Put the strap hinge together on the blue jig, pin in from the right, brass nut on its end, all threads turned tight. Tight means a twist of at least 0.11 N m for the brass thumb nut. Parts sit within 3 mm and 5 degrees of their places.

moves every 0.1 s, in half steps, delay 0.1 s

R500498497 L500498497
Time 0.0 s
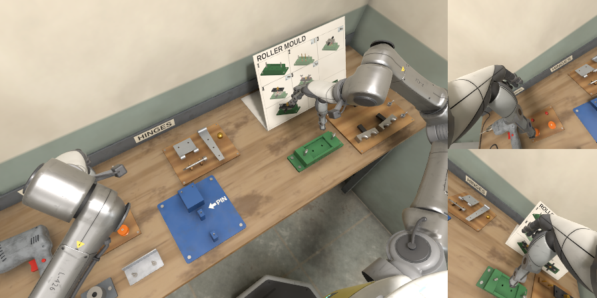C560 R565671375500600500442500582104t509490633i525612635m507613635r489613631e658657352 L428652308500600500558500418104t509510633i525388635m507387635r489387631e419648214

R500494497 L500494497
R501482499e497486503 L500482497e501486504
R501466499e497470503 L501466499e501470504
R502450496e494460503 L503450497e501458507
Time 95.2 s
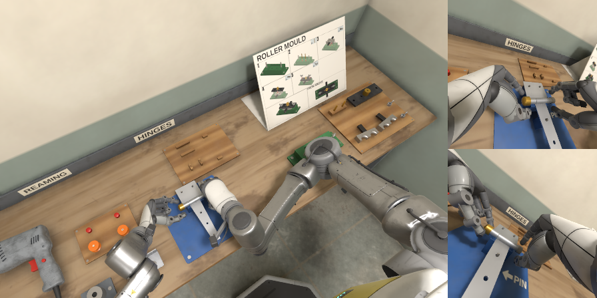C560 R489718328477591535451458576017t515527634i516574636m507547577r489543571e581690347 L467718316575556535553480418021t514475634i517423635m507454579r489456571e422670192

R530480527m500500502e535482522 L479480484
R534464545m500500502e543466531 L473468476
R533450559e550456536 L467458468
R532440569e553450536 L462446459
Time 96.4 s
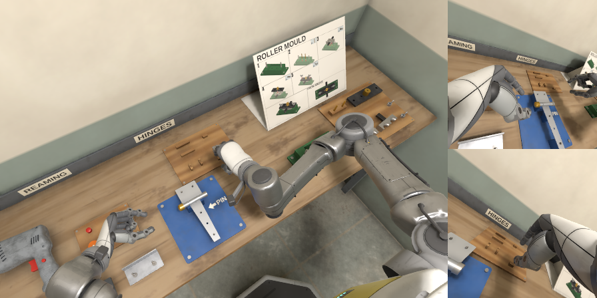C560 R500700350477591535451458576017t515527634i516574636m507547580r489543571e599675359 L449696298575556535553481418020t514475634i517423635m507453580r489457571e421630177

L506498500
hold
hold
hold
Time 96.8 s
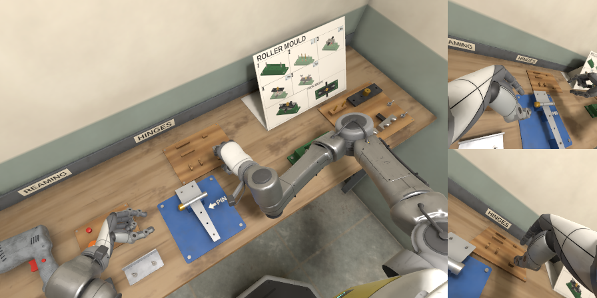C560 R500700350477591535451458576017t515527634i516574636m507547580r489543571e599675359 L449696298575556535553481418020t514475634i517423635m507453580r489457571e421630177

hold
hold
hold
hold
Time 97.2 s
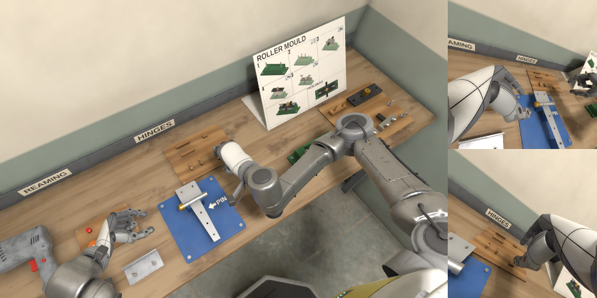C560 R500700350477591535451458576017t515527634i516574636m507547580r489543571e599675359 L449696298575556535553480418020t514475634i517423635m507453580r489457571e421630177

done
